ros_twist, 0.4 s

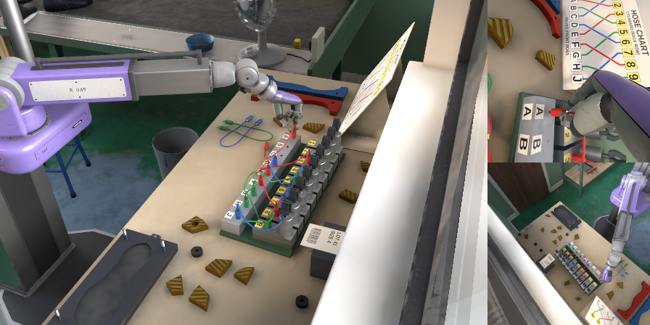R 770 352 88, 34 -25 -91, 60 80 0, 0, tips 15 42 121, 16 60 122, 7 33 73, -8 29 65, -17 31 58. Base. Camera 1186 -884 962, -34 72 -61, 92 40 -4

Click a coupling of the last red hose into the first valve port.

twist: {linear: {x: -0.006, y: 0.002, z: -0.019}, angular: {x: 0.00, y: 0.00, z: 0.00}}
gripper: {position: 0.000}
thumb: {thumb_x: 0.002, thumb_y: 0.002, thumb_z: 0.000}
index: {index_x: 0.000, index_y: 0.000, index_z: 0.000}
middle: {middle_x: 0.000, middle_y: 0.000, middle_z: -0.003}
ring: {ring_x: 0.000, ring_y: 0.000, ring_z: 0.000}
little: {little_x: 0.000, little_y: 0.000, little_z: 0.000}
cmd_vel: {linear: {x: 0.000, y: 0.000}, angular: {z: 0.000}}
